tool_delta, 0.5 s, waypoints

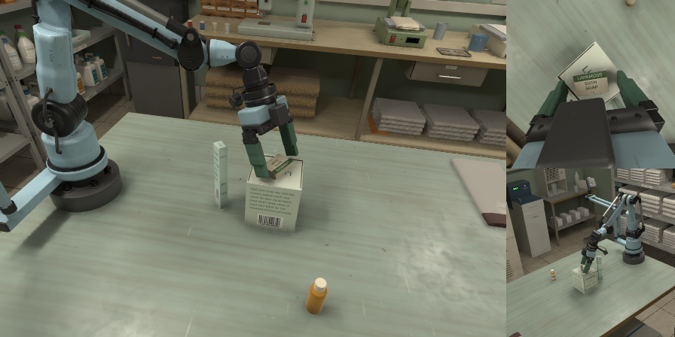R 68 377 531, 32 91 -27, -64 0 -77, 94. Camera 1386, 3 60 80, 100 -5 0

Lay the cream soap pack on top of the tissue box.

R518502399500500500500
